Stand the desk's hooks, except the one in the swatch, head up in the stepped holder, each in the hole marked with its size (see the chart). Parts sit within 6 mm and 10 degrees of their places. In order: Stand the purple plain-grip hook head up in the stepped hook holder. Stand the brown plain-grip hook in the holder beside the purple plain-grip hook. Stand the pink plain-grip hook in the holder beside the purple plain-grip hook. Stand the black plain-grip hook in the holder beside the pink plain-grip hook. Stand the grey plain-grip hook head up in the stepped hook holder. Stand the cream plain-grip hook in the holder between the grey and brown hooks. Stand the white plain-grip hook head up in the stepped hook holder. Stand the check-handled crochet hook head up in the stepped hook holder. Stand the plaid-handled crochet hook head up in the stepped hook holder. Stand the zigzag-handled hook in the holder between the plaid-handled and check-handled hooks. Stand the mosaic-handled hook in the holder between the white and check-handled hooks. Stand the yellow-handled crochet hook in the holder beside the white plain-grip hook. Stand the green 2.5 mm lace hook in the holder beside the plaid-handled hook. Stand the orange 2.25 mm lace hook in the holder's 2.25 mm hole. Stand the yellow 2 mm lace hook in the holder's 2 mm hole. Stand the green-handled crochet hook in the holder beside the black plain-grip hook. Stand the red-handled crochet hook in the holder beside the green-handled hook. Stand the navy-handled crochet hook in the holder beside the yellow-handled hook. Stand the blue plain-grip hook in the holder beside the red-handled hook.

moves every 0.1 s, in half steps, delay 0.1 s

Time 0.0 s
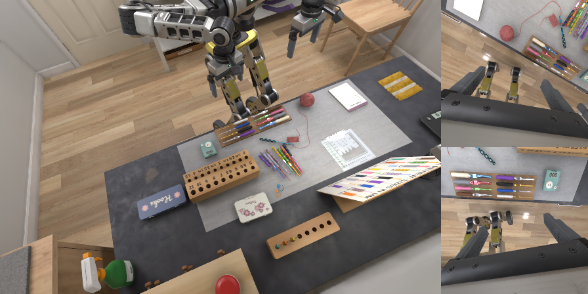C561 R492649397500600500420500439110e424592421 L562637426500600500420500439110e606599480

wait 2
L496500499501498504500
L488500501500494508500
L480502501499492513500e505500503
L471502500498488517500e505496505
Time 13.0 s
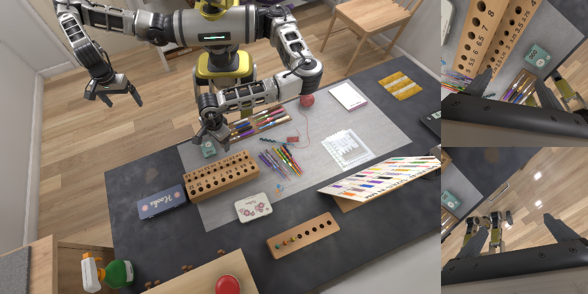C561 R395649385500600500400500507110e359592447 L481675354505600503436501577070e548616370

L512568569520532471460
L515572566518530471480
L519566547515524476500e461528501
L519552529510520481500e474520502
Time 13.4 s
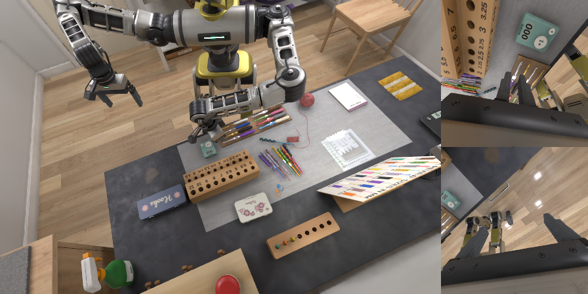C561 R395649385500600500400500507110e359592447 L483689368527595513455501589015e539622369

L511530512506510490500
hold
L500500500500500500500
hold
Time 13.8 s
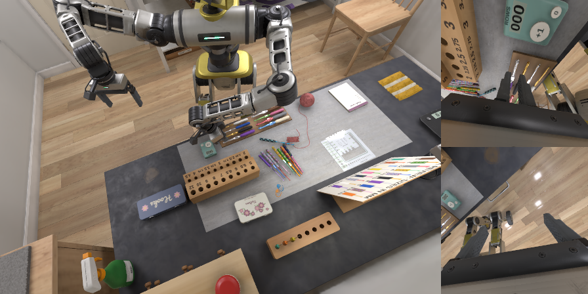C561 R395649385500600500400500507110e359592448 L486696371537592515463500593015e535626369

L502502502
L513518505
L523536509
L529544512
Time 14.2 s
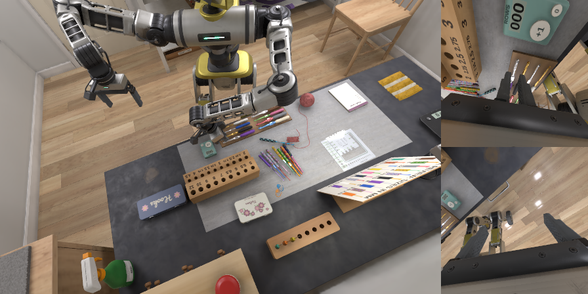C561 R395649385500600500400500507110e359592448 L486697372537592514464500593015e536626369

L529542512
L518526508
L507510503500500500485
hold
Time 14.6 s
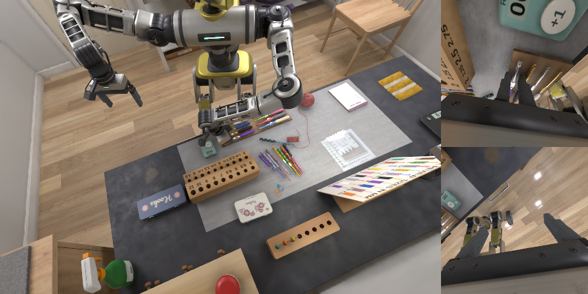C561 R395649385500600500400500507110e359592448 L492705374537592514464500593015e540630370

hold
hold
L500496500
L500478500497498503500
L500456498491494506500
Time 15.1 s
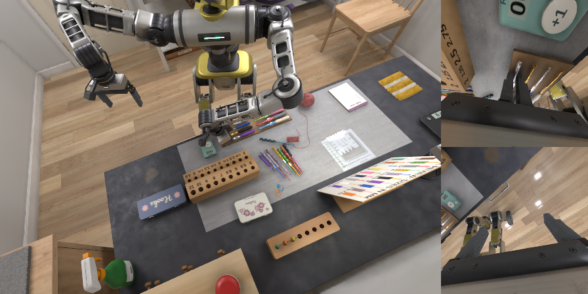C561 R395649385500600500400500507110e359592448 L492705374537592514464500593007e540630370

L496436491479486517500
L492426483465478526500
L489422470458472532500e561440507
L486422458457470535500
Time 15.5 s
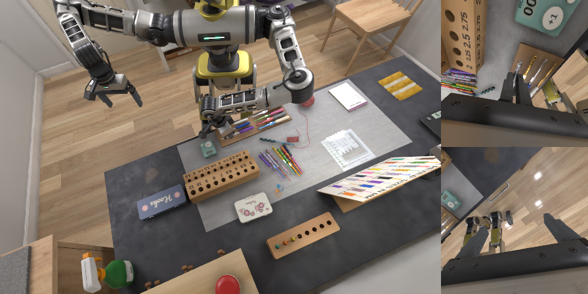C561 R395649385500600500400500507110e359592447 L491693372524597503454509588007e548622370

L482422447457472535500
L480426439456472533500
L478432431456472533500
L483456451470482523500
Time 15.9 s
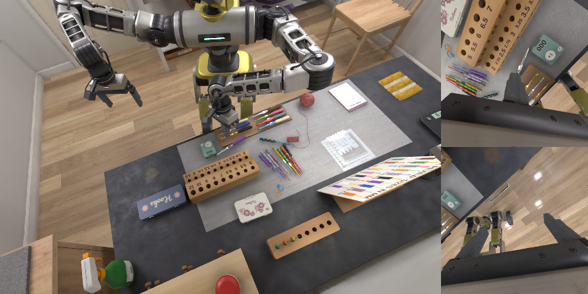C561 R395649385500600500400500507110e359593448 L488677362502596474433521571000e558613372

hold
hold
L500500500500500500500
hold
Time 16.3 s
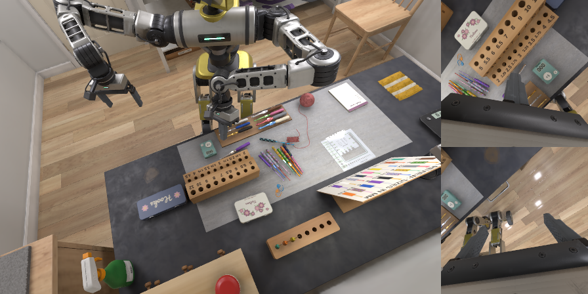C561 R395649385500600500400500507110e359593448 L486671355495592461425522562000e560611373

hold
L492516502508504490513
L484532502517506478500
L478546501525508468500
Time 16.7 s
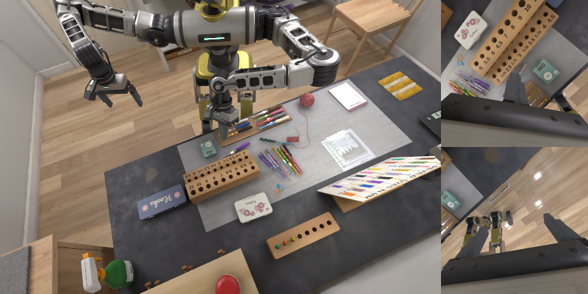C561 R395649385500600500400500507110e359593448 L486671355496592461425523563000e558611372

L480554501530512462500
L482558500532512460500
L485554499532512460500
L489552498532512460500
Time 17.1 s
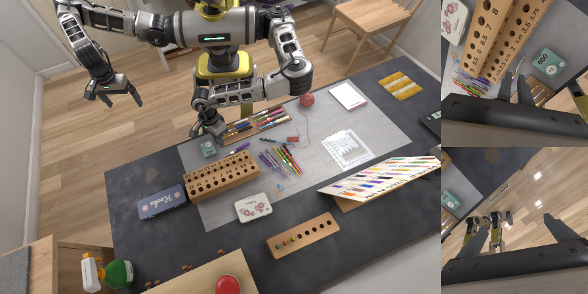C561 R395649385500600500400500507110e359593448 L481683355520596482438527574013e540616369

L495552497530512462500
L499550496522508472500
L503544495511504485500
L505526497503502495500
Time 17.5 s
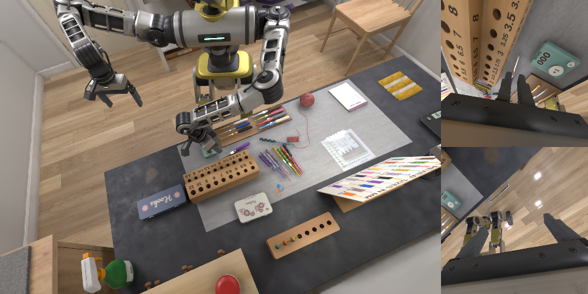C561 R395649385500600500400500507110e359593448 L479694355544590500451524584013e523625371

hold
hold
hold
L509512502
